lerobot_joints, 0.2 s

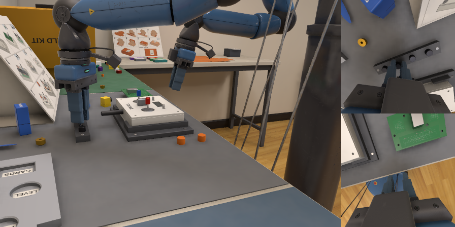R joints 0 -32 128 0 -81 0, 293 -216 58, 25 0 -97, 0 -100 0, 25. L joints -23 35 49 0 -84 -5, 587 1 37, 0 0 -100, -47 -88 0, 14. Torso joints 765. Base. Camera 543 634 238, -26 -92 -30, -96 26 3
{"right_j1.pos": 0.1, "right_j2.pos": -32.1, "right_j3.pos": 127.7, "right_j4.pos": 0.0, "right_j5.pos": -81.4, "right_j6.pos": -0.2, "right_grip.pos": 26, "left_j1.pos": -23.0, "left_j2.pos": 35.2, "left_j3.pos": 48.6, "left_j4.pos": -0.1, "left_j5.pos": -83.9, "left_j6.pos": -5.3, "left_grip.pos": 15, "t1.pos": 764.9, "forward.pos": 0.0, "left.pos": 0.0, "turn_left.pos": 0.0}

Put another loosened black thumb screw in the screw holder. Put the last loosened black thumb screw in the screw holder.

{"right_j1.pos": 0.1, "right_j2.pos": -32.1, "right_j3.pos": 127.7, "right_j4.pos": 0.0, "right_j5.pos": -81.4, "right_j6.pos": -0.2, "right_grip.pos": 26, "left_j1.pos": -23.0, "left_j2.pos": 35.4, "left_j3.pos": 47.3, "left_j4.pos": -0.1, "left_j5.pos": -82.8, "left_j6.pos": -5.3, "left_grip.pos": 8, "t1.pos": 764.9, "forward.pos": 0.0, "left.pos": -0.1, "turn_left.pos": 0.0}
